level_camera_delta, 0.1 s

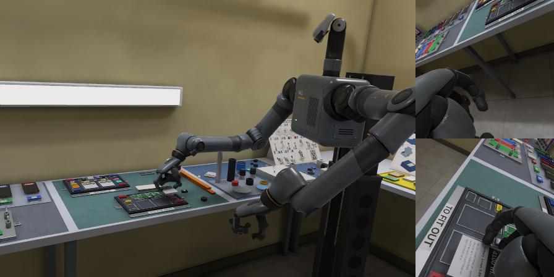R -127 534 1406, 13 98 -16, -92 6 -39, 30, tips 17 15 110, 27 78 111, 6 45 63, -14 43 56. L 151 489 947, -1 100 0, 93 1 -38, 16, tips 17 -24 108, 26 -69 109, 6 -44 75, -13 -40 66. Base. Camera 588, 2 21 98, 100 -8 0

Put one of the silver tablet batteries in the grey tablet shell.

R494510491500499500484t503517496i499485495m500500500r500500500 L500500500t500501500i500499499m500500500r500500500 B500500500
